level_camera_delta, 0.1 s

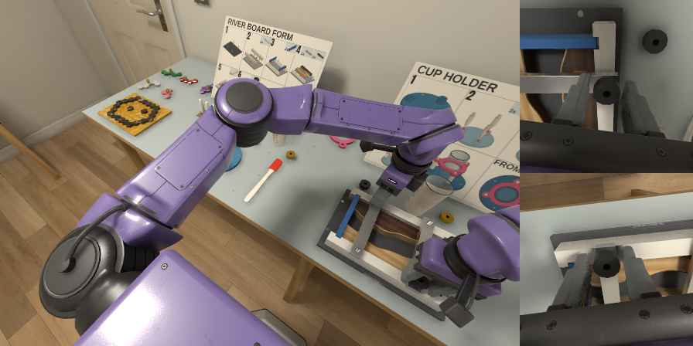R 317 476 105, 0 100 1, -86 0 50, 39. L 308 476 304, 1 100 0, 71 0 70, 39. Base. Head 34 52. Camera 545, 0 78 62, 100 0 0

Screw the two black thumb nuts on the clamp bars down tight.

R500500500500480500500 L500500500500480500500 B500500500
